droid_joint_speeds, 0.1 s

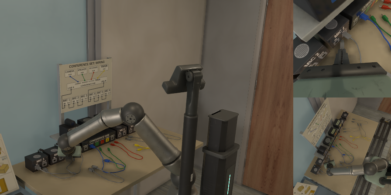R joints -46 33 -16 93 -43 54 105, 600 203 18, 48 -49 -73, -71 -70 0, 2. Torso joints 213. Base. Camera -650 1101 806, 62 -73 -28, -76 -65 4

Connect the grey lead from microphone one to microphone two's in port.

[0.17, -0.27, 0.20, 0.28, 0.07, -0.37, -0.52, 1.00, 0.000, 0.000, 0.000, 0.00]
